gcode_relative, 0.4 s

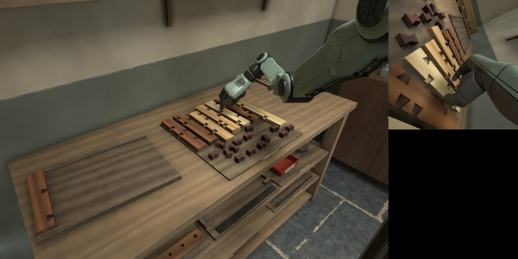R 636 -343 66, 46 -5 -89, 16 99 3, 28, tips 20 23 149, 20 89 150, 8 52 90, -14 48 80. Base. Camera 38 557 649, 56 -61 -56, -74 -67 0

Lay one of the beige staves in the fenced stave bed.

G91 G1 X-1.2 Y0.9 Z-11.9 A0.0 B0.0 C0.0 S28.3
